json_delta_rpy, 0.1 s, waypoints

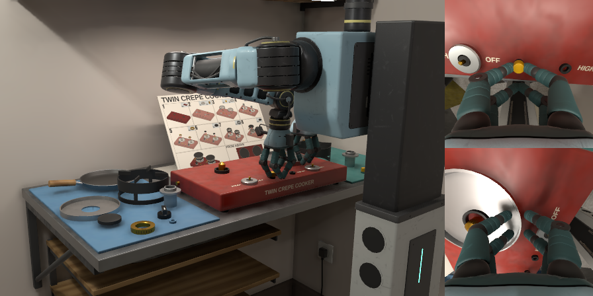R 358 -163 79, 1 2 -100, -98 -17 -2, 18, tips 18 -18 132, 19 16 131, -19 16 131, -19 -16 131. L 283 16 78, 1 0 -100, 5 -100 0, 10, tips 19 13 129, 19 -13 130, -19 -5 127, -19 4 128. Base. Camera -664 938 464, 77 -59 -23, -60 -80 1

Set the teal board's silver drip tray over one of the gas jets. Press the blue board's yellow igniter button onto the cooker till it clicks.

{"right": {"position": {"x": -1.7, "y": 0.1, "z": -1.8}, "rotation": {"roll": 0.2, "pitch": 0.4, "yaw": -0.1}, "grip": 0.15, "thumb": {"thumb_x": -0.1, "thumb_y": 1.9, "thumb_z": 0.0}, "index": {"index_x": 0.0, "index_y": 0.6, "index_z": 0.0}, "middle": {"middle_x": 0.0, "middle_y": -0.1, "middle_z": 0.1}, "ring": {"ring_x": 0.0, "ring_y": -0.4, "ring_z": -0.3}}, "left": {"position": {"x": -1.6, "y": 1.1, "z": 1.6}, "rotation": {"roll": -0.2, "pitch": 0.7, "yaw": -0.4}, "grip": 0.00, "thumb": {"thumb_x": 0.0, "thumb_y": -21.4, "thumb_z": -10.9}, "index": {"index_x": 0.0, "index_y": 33.5, "index_z": -21.0}, "middle": {"middle_x": 0.0, "middle_y": 22.5, "middle_z": -15.5}, "ring": {"ring_x": 0.0, "ring_y": -23.5, "ring_z": -16.5}}, "base": {"forward": -0.3, "left": 0.0, "turn_left": 0.0}}
